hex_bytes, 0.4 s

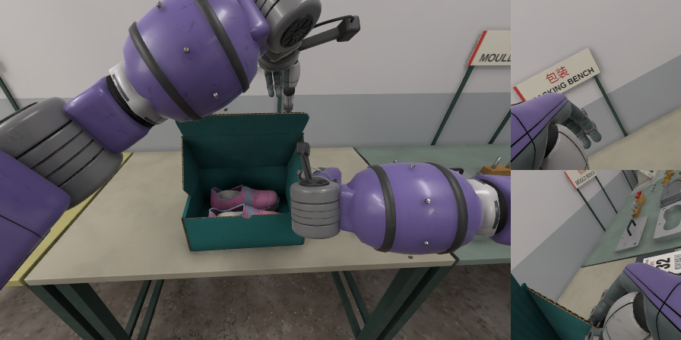R 117 290 431, -34 41 85, 94 13 31, 0, tips 15 39 124, 19 52 124, 4 53 124, -13 52 121. L 64 125 460, 14 93 33, 5 32 -94, 50, tips 15 -14 124, 21 -79 126, 4 -79 125, -12 -80 121. Base. Head 0 33. Camera 486, 0 55 84, 100 0 0

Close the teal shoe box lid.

800800800800800800FFD8008008008008008008008008008008008007D893D89C6F88037A679C800800800800800800800800800800800800800800800800800
